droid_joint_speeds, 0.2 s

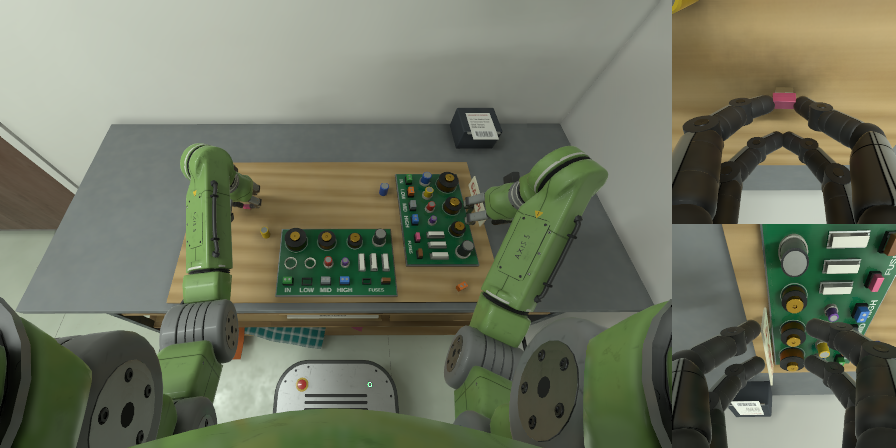R joints 25 -22 60 90 136 139 15, 468 -339 145, 34 0 -94, -1 100 0, 37, tips 18 -27 146, 18 26 146, -18 26 147, -18 -26 147. L joints 7 -12 57 61 36 -104 -67, 575 247 48, 34 -1 -94, 4 100 0, 15, tips 18 15 147, 18 -16 146, -18 -6 147, -18 5 147. Torso joints 710. Base. Head 0 60. Camera 100 0 740, 50 0 -87, 0 -100 0

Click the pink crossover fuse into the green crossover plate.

[0.00, 0.00, 0.00, 0.00, 0.00, 0.00, 0.00, 0.71, 0.000, 0.000, 0.000, 0.000, 0.000, 0.000, 0.000, 0.000, 0.000, 0.000, 0.000, 0.000, -0.21, -0.35, 0.36, 0.25, 0.09, -0.34, 0.37, 1.00, 0.000, -0.075, -0.059, 0.000, 0.091, -0.086, 0.000, 0.090, -0.097, 0.000, -0.090, -0.102, 0.000, 0.000, 0.000, 0.00, 0.00, 0.00]
